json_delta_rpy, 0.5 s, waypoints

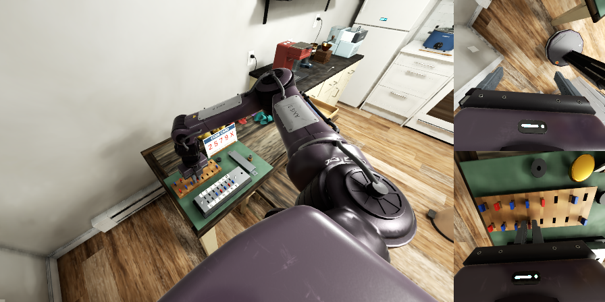R 490 -211 46, 0 0 -100, -2 -100 0, 10. L 468 275 366, 0 0 -100, -74 -67 0, 110. Base. Head -42 48. Camera 115 -52 658, 50 -45 -74, -67 -75 0

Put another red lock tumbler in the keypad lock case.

{"right": {"position": {"x": 0.5, "y": -0.6, "z": 7.8}, "rotation": {"roll": -0.1, "pitch": 0.1, "yaw": -0.1}, "grip": 0.00}, "left": {"position": {"x": 0.0, "y": -0.2, "z": 0.1}, "rotation": {"roll": 0.0, "pitch": 0.0, "yaw": 0.2}}, "base": {"forward": 0.1, "left": -0.1, "turn_left": 0.0}}
